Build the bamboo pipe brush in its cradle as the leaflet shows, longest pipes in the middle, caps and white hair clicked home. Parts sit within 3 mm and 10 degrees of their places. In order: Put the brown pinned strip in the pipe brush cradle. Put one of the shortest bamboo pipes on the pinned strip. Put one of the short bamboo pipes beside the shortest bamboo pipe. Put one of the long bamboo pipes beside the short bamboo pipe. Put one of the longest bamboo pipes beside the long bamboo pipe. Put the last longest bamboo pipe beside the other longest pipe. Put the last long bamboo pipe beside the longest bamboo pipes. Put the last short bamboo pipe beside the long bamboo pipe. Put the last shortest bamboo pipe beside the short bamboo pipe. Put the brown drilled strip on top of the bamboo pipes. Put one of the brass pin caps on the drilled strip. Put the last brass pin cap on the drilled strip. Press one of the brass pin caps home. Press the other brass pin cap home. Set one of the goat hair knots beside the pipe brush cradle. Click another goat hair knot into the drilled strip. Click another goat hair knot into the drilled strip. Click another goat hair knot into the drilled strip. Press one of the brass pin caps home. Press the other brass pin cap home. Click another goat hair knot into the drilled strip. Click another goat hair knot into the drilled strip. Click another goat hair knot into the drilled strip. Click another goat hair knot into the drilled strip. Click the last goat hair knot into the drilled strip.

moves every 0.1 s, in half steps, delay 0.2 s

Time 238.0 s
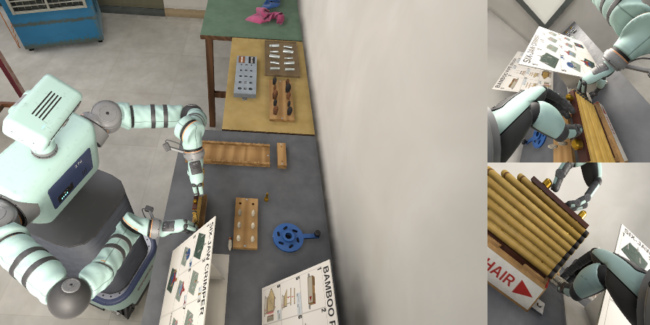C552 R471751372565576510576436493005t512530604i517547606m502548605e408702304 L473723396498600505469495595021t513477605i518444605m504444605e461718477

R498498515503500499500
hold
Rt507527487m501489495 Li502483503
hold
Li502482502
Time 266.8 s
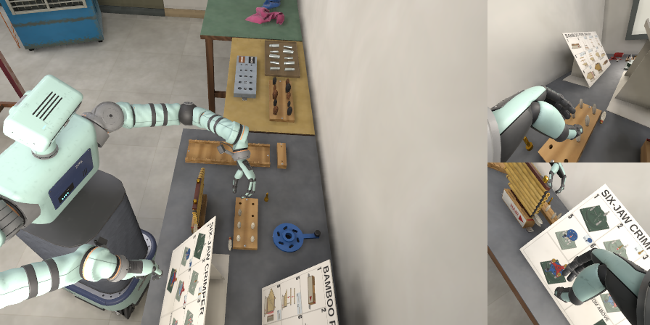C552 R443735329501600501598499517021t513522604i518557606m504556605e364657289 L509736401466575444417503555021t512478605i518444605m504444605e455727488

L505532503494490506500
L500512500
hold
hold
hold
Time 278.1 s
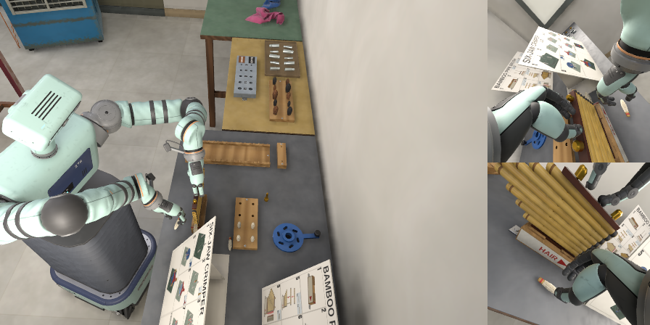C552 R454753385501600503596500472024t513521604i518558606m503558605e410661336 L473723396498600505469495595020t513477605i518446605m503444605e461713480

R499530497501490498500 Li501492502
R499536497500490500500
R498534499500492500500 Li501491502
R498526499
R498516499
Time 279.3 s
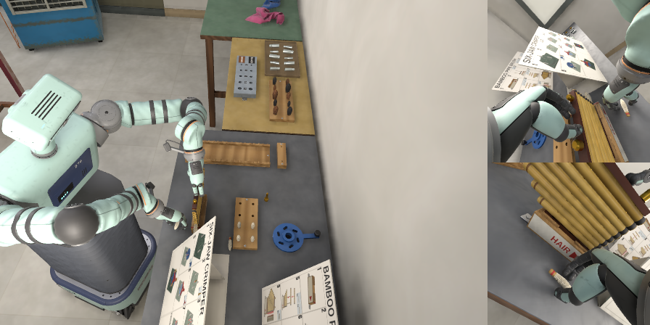C552 R454763384501600503598499481023t513522604i518558606m503558605e414669335 L473723396498600505469495595020t513477605i518445605m503444605e461713480

Rt500504500i500496500m500495500
Ri500496500m500495500 Li501489502
Rt500504500i500495500m500495500 Li501489501
Rt500504500i500495500m500495500
R501500498t500499500i499500500m500495500
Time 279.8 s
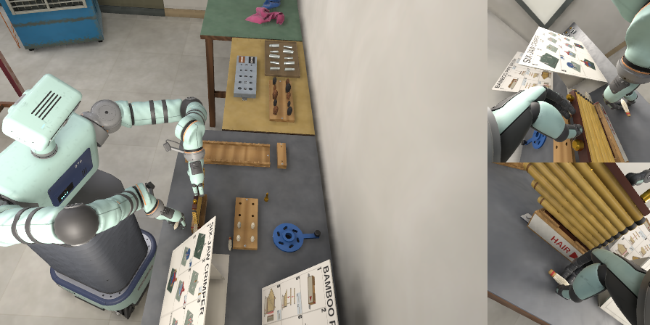C552 R454763385501600503598500481011t513526604i518550605m503550605e414669335 L473723396498600505469495595021t513477605i518445605m503444605e461713480

Rt500503499i499498499m500500499
Rt501508497i499495498m500500499
Rt501514496i500492497m500499499
Rt501514496i500492497m500497499
R499486497t501512496
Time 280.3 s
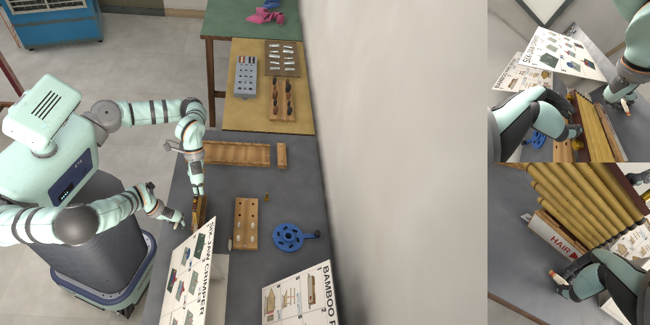C552 R454763385501600503598500480008t513527604i517548605m503548605e414669335 L473723396498600505469495595021t513477605i518444605m503444605e461713480

R500464496e486472496 Li500489503
R503438483i499492497m500496498e472452485
R505420465e460448462
R510414452502500497500e453452446
R517416445501496491500
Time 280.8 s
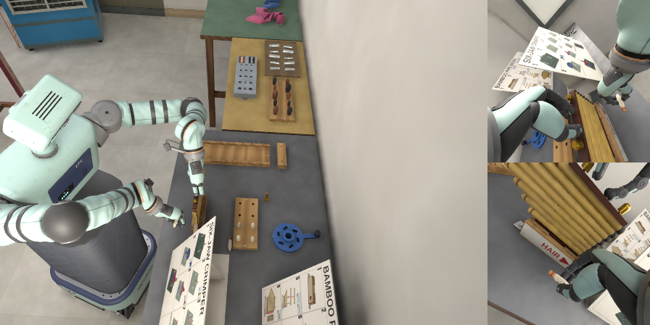C552 R454754382501600503598499480007t513528604i518548605m503548605e411663333 L473723396498600505469495595021t513477605i517444606m503444605e461713480

R522436453500492481500 Li501489501
R525468466501488472500
R528490477501488468500
R525498482502488466500
R528504484502486466500 Li502489501
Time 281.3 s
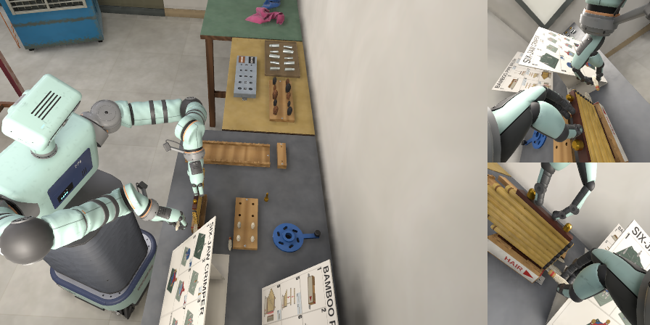C552 R460738371518598505598483487007t513528604i517548605m503548605e400656318 L473723396498600505469495595021t513477605i517444605m503444605e461713480

R533514485503486469500
R532524489503490476500
R531528495501496487500 Li501489502
R521524501
R508510502
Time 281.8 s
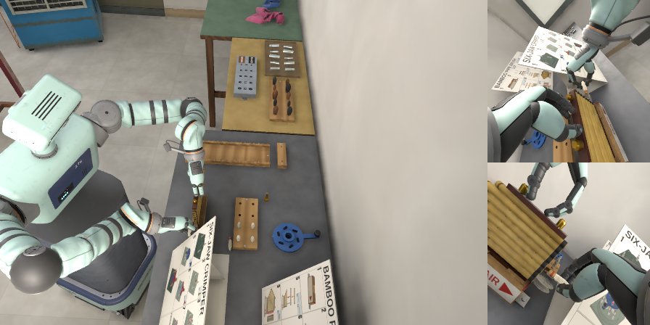C552 R469741367541591509591459497007t513528604i517548605m503548605e403669308 L473723396498600505469495595021t513477605i518444605m503444605e461713480

Li501488502
hold
Li501489502
hold
hold
R499500497
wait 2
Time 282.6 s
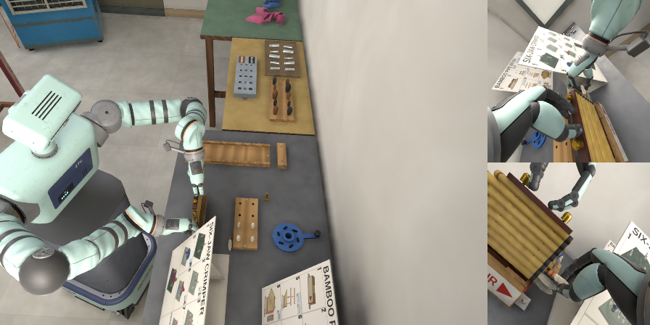C552 R472744368543590509590457497007t513528604i517548605m503548605e405673309 L473723396498600505469495595021t513477605i518444605m503444605e461713480

Li500489503
hold
Rt500511497
R500500500
R501500503e506500506 Li501488501
R501500505e505498510
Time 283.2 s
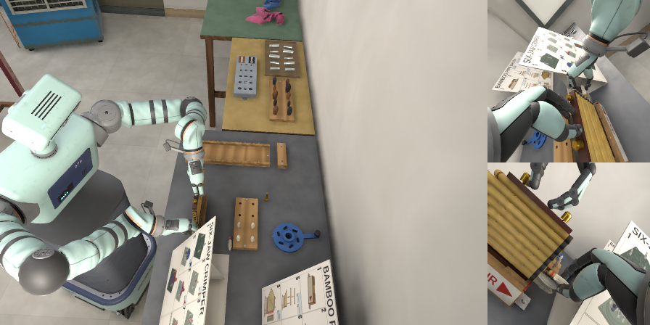C552 R471744367543590509590457497007t512528604i517548605m503548605e405673309 L473723396498600505469495595021t513477605i517444606m503444605e461713480

R500500507
R499498506 Li502488501
R498498508
R499500509
R500500507502502501500
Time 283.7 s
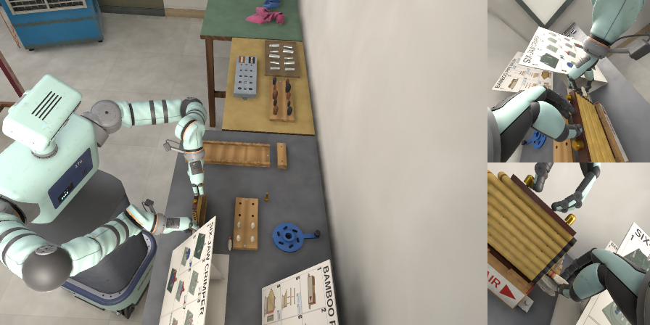C552 R472744369543590509590457497007t512528604i517548605m503548605e406672310 L473723396498600505469495595021t513477605i518444606m503444605e461713480

R500500504
hold
R498498499
hold
Rt501514495i500490496m501495498
